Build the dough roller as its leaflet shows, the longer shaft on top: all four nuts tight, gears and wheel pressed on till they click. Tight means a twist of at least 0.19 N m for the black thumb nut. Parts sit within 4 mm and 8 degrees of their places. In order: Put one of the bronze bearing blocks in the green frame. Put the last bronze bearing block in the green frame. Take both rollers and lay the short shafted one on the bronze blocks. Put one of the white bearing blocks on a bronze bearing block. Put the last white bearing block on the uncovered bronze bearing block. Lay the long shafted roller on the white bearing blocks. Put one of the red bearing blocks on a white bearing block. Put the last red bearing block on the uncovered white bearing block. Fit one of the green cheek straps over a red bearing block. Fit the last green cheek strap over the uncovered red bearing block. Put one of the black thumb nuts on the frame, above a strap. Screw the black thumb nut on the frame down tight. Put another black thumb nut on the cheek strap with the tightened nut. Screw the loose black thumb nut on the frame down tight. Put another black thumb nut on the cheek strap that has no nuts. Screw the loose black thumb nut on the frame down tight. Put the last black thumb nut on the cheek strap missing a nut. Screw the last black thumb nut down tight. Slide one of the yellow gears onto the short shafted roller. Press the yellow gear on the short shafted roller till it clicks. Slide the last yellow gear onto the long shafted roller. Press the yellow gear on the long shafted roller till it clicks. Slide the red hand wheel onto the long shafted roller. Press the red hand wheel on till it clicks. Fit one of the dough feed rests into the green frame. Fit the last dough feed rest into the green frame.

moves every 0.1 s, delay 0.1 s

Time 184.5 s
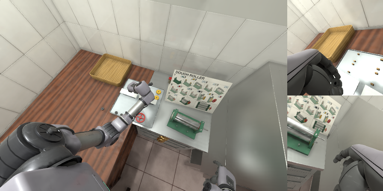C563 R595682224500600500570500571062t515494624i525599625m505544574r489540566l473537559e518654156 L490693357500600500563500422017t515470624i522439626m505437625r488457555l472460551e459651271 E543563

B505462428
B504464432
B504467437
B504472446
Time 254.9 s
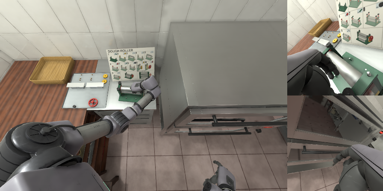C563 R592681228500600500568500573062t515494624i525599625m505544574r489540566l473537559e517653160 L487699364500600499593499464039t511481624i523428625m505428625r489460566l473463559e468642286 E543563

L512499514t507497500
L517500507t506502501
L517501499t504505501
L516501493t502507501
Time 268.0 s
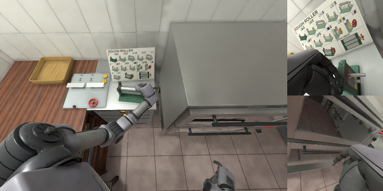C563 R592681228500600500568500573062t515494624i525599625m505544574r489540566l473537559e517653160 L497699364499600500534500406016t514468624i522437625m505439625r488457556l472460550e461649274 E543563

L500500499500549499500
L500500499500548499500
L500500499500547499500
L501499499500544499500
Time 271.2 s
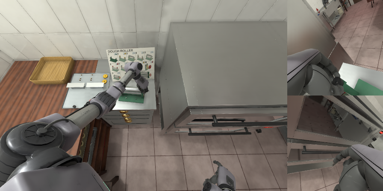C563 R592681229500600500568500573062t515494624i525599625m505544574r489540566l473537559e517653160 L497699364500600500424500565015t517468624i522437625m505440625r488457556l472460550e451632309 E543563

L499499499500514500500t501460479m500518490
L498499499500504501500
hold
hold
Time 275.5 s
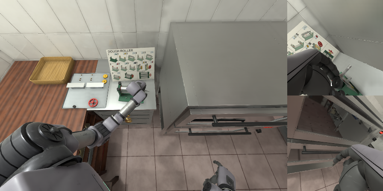C563 R592681229500600500568500573062t515494624i525599625m505544574r489540566l473537559e517653160 L497699363501600500464500407034t515478624i523429626m505429626r489460566l473462559e443652273 E543563

L500500501500491501500
L501500501500482500500
L500501501500472500500
L501500500500472500500
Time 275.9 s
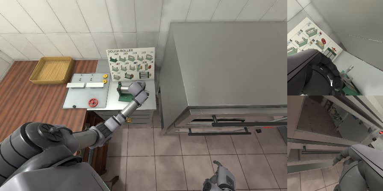C563 R592681229500600500568500573062t515494624i525599625m505544574r489540566l473537559e517653160 L497699364500600500478500402034t515478624i523429626m505429626r489460566l473462559e447652272 E543563

L501499501501478500500
L500500501500487501500
L501500500500495501500
L500500500
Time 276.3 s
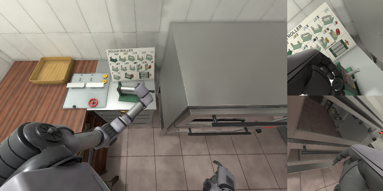C563 R592681228500600500568500573062t515494624i525599625m505544574r489540566l473537559e517653160 L497699364500600500510500401034t515478624i523429626m505429626r489460566l473462559e454651271 E543563

L499501499500500500500
Li500502500m500501500
L500500500t500496500i500505500m500505500
Li499506500m500506500
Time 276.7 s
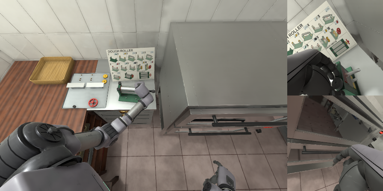C563 R592681229500600500568500573062t515494624i525599625m505544574r489540566l473537559e517653160 L497699364500600500512500401034t515478624i523429626m505429626r489460566l473462559e454651271 E543563

Lt500496500i499506500m500506500
Lt499496500i499506500m500506500
Lt499496500i499506500m500506500
L500500500t500496500i500501499m500501499
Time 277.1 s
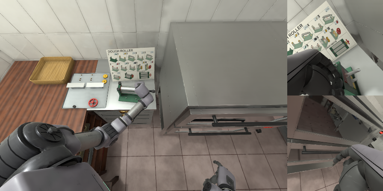C563 R592681229500600500568500573062t515494624i525599625m505544574r489540566l473537559e517653160 L497699364500600500511500401023t515473624i522436626m505436626r489460566l473462559e454651271 E543563

Lt500498500i500504499m500503499
Lt502481494i499512496m500510495r500500498l500500499
Lt504466485i498520492m500518491r500500497l500500497
Lt505459479i498524490m500522489
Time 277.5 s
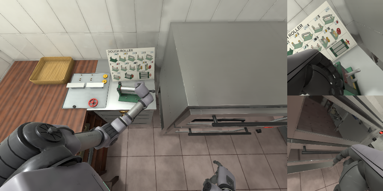C563 R592681229500600500568500573062t515494624i525599625m505544574r489540566l473537559e517653160 L497699364500600500511500401018t515471624i522438626m505439625r489460565l473462559e454651271 E543563

Lr500500497
Li498524490r500500497l500500498
Lm500521489l500500498
Lt506461480r500500497l500500498
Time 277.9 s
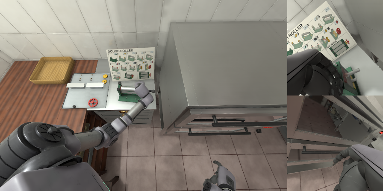C563 R592681228500600500568500573062t515494624i525599625m505544574r489540566l473537559e517653160 L497699364500600500511500401016t514469624i522438625m505439625r489460561l473462556e454651271 E543563

Ll500499498
hold
Lr500499498l500499498
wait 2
Lr500499498l500499498
L500500500500511500500
L500500500500526500500
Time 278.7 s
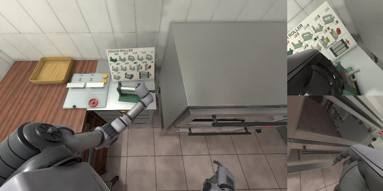C563 R592681229500600500568500573062t515494624i525599625m505544574r489540566l473537559e517653160 L497699364500600500511500401016t514469624i522438626m505439625r488459557l472461552e454651271 E543563

L500500500500534500500
L501500500500535499500
L501500499499533499500
L501500499500530500500
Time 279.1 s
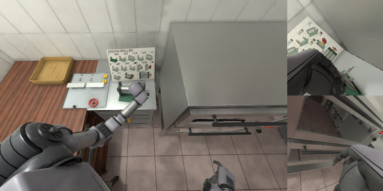C563 R592681229500600500568500573062t515494624i525599625m505544574r489540566l473537559e517653160 L497699364500600500468500405015t521469624i522438626m505441625r488458556l472460551e445652273 E543563

L501500499500521500500t497461480i498524489m500519490r500499500
hold
Lt494462480
hold
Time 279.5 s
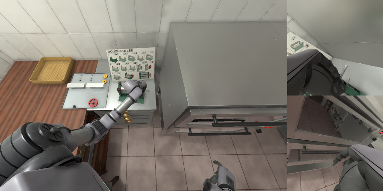C563 R592681229500600500568500573062t515494624i525599625m505544574r489540566l473537559e517653160 L497699364500600500442500419013t523468623i522438625m505442625r488457556l472460551e439651276 E543563

L501500499500501500500
L500500499499516500500t493461480
L500500499499536500500
L499500499500533500500
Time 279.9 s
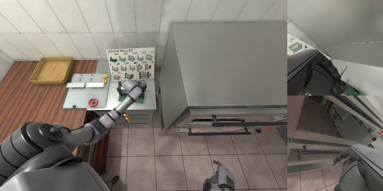C563 R592681228500600500568500573062t515494624i525599625m505544574r489540566l473537559e517653160 L497699364500600500435500424014t522468624i522439625m505441625r488457556l472460551e437651278 E543563

L499500499500516500500
Lt492461480i498524490m500518490
hold
L500500500500502500500
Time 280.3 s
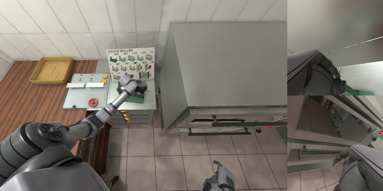C563 R592681229500600500568500573062t515494624i525599625m505544574r489540566l473537559e517653160 L497699364500600500416500446014t522468624i522439625m505441625r488457556l472460551e434649283 E543563

L499500500500517500500t491462480
L499500500499536500500
L499500501500533500500
L498499502500517500500t491462480i498521491
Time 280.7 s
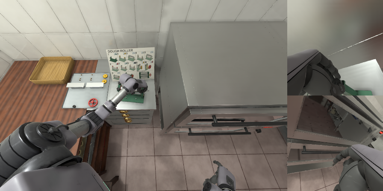C563 R592681228500600500568500573062t515494624i525599625m505544574r489540566l473537559e517653160 L498699363500600500405500468013t520468623i522441625m505439625r488457556l472460551e433646289 E543563

hold
Lt491462480i499518492m500523488
Lt504466484m500521490
Lt503485495i500499500m500511496
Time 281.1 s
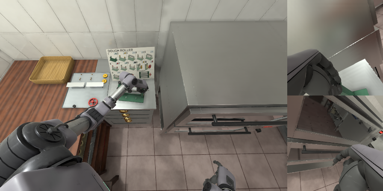C563 R592681228500600500568500573062t515494624i525599625m505544574r489540566l473537559e517653160 L497699361500600499402500482006t514465623i521453621m505436626r488457556l472460551e433645291 E543563

Lt501502501i501492504m500502500
Lt499504501i501490504m500501500
Lt499504500m500501499
Lt499503500i501490504m500501499
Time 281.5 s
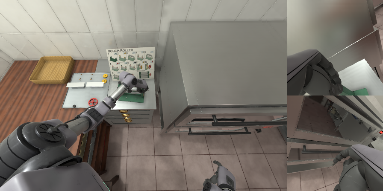C563 R592681228500600500568500573062t515494624i525599625m505544574r489540566l473537559e517653160 L497699361501600498401500483007t517466623i520454620m505435627r488457556l472460551e433645292 E543563

Lt499504500i501488504m500500499
Lt499506500i502480504m500497499r500501502l500501501
Lt499509501i503471505m500494499r500501505l500501504
Li503465505m500493499r500503506
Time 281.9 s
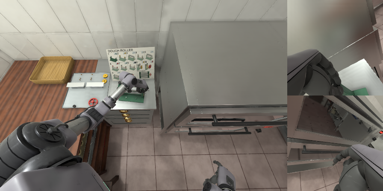C563 R592681228500600500568500573062t515494624i525599625m505544574r489540566l473537559e517653160 L497699361500600498401500483013t516470623i521452620m505432626r488457556l472460551e432645292 E543563

Lt500505501i503462505m500494499r500502506l500501505
Li504460504m500497499r500501505l500501505
Li504458504m500499499r500500504
Li504458503m500501499l500501503
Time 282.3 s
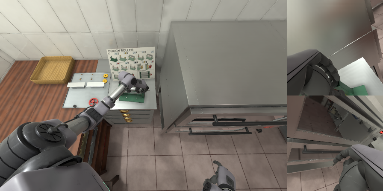C563 R592681228500600500568500573062t515494624i525599625m505544574r489540566l473537559e517653160 L495699361500600498401499484029t515478624i521444620m505424625r489460563l473462557e432645292 E543563

Li504457503m500502499
Li504456503m500503499l500500501
Li504455503m500504500
Li504454503m500505500
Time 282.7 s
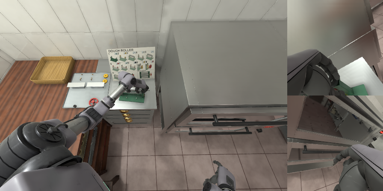C563 R592681228500600500568500573062t515494624i525599625m505544574r489540566l473537559e517653160 L495699361499600498401499485031t515478624i522442621m505423625r489460566l473463559e431645292 E543563

Li501492500
Li498522501
Li497527501m500501501
Li498519500m500500501
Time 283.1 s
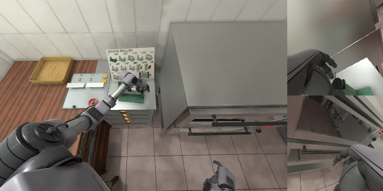C563 R592681228500600500568500573062t515494624i525599625m505544574r489540566l473537559e517653160 L497699364500600500401500483048t515478624i525403625m505428625r489460566l473462560e433645292 E543563

hold
hold
hold
L500500500500488500500i500501500
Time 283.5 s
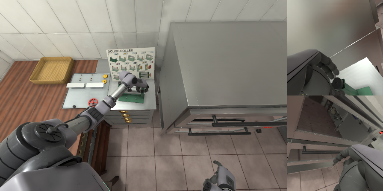C563 R592681229500600500568500573062t515494624i525599625m505544574r489540566l473537559e517653160 L497699364500600500401500483036t515478624i523427626m505428626r489460566l473462560e433645292 E543563

L500501499500475500500
L500501498500471500500
L500500499500471500500
L500499501501471500500
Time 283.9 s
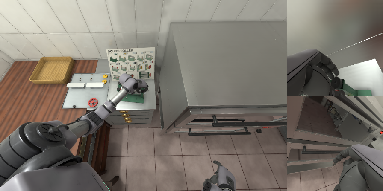C563 R592681228500600500568500573062t515494624i525599625m505544574r489540566l473537559e517653160 L497699363500600499411500455035t515478624i523428626m505428626r489460566l473462560e433648286 E543563

L501500500501471500500
L501500499500472500500
L501500500500471500500
L501500500500471501500
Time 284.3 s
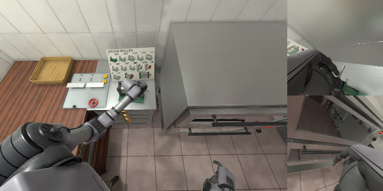C563 R592681228500600500568500573062t515494624i525599625m505544574r489540566l473537559e517653160 L497699363501600500437500422035t515478624i523428626m505428626r489460566l473462560e437651277 E543563

L501500500500471501500
L501500500500472501500
L501500500501473500500
L501501500501483500500
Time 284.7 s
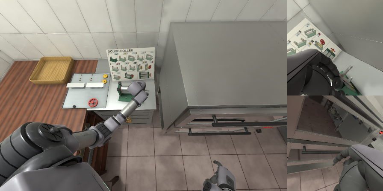C563 R592681229500600500568500573062t515494624i525599625m505544574r489540566l473537559e517653160 L497699363500600499476499403035t515478624i523428626m505428626r489460566l473462560e446652272 E543563

hold
L499500501500499501500
hold
Lt500499500i500503500m500502500
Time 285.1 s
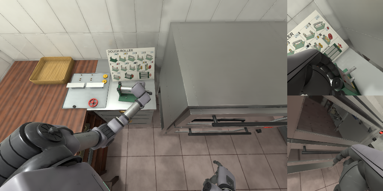C563 R592681229500600500568500573062t515494624i525599625m505544574r489540566l473537559e517653160 L497699363500600500491500400035t515478624i523428626m505428626r489460566l473462560e450652271 E543563

L500500500t500496500i499506500m500506500
L500500501i499506500
Lt500496500i499506500m500506500
Lt500496500i499506500m500506500
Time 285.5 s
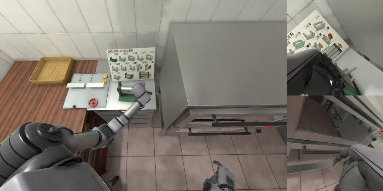C563 R592681228500600500568500573062t515494624i525599625m505544574r489540566l473537559e517653160 L497699364500600500491500400027t515475624i522433626m505433626r489460566l473462560e450652271 E543563

Lt500496500i499506500m500506500
Lt500496500m500506499
Lt500493498i500506498m500504498
Lt502476492i499513495m500511495r500500498l500500498
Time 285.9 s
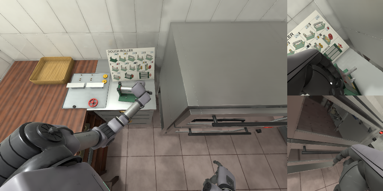C563 R592681229500600500568500573062t515494624i525599625m505544574r489540566l473537559e517653160 L497699364500600500491500400020t515472625i522438626m505438626r489460566l473462560e450652271 E543563

Lt504462482i498521491m500518490r500500497
Lt505459479i498523490m500520489l500500497
Lt505459479i498524489m500521488r500500497
L499500500500503500500r500500497l500500498
L499500500500519500500l500500498
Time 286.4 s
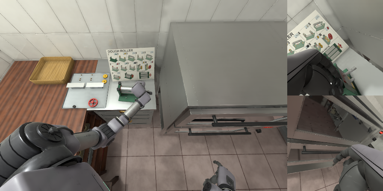C563 R592681228500600500568500573062t515494624i525599625m505544574r489540566l473537559e517653160 L497699364500600500491500400016t516469624i522439626m505439625r489460563l473462557e450652271 E543563

L499500500499537500500m500521489r500500497l500500498
L499500500499545500500
L499500499500544499500t499460479i498525489m500519490r500499497l500499498
L500499498500529499500t495461480i498526489m500516492l500499498
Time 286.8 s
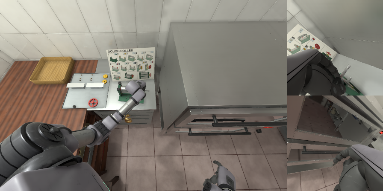C563 R592681229500600500568500573062t515494624i525599625m505544574r489540566l473537559e517653160 L497699364499600500449499414014t523469623i522438626m505442624r489460559l473462555e441652275 E543563

hold
Lt495462481i497530487r500499499l500499498
hold
L502499498500504500500t495462481r500499499
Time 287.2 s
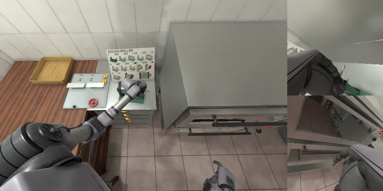C563 R592681229500600500568500573062t515494624i525599625m505544574r489540566l473537559e517653160 L496699364500600500430500429014t522468623i522436626m505443624r488459557l473461552e436650279 E543563

L502500498500518500500
L502500498499531500500t494462481r500499499l500499499
L502499498499524499500
hold
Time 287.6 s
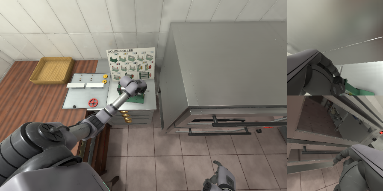C563 R592681229500600500568500573062t515494624i525599625m505544574r489540566l473537559e517653160 L496699364499600501415500447013t522467623i522435626m505444624r488458556l472460551e433649283 E543563

Lt492463480m500513492
hold
Lt496471487i498524491m500510494
Lt496490497i499508498m500504498
Lt500501500i500499500m500499500
hold
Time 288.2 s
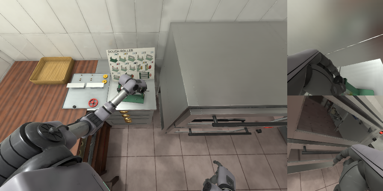C563 R592681229500600500568500573062t515494624i525599625m505544574r489540566l473537559e517653160 L496699364500600501412500453014t523468623i522434627m505444624r488457556l472460551e432648285 E543563

Lt499501500
Lt499501500i500500499m500498500
Lt499503500i500498500m500496500
Lt496507500i500496499m500489500r500501503l500501502
Lt494509500i501495498m500484500r500501505l501502505
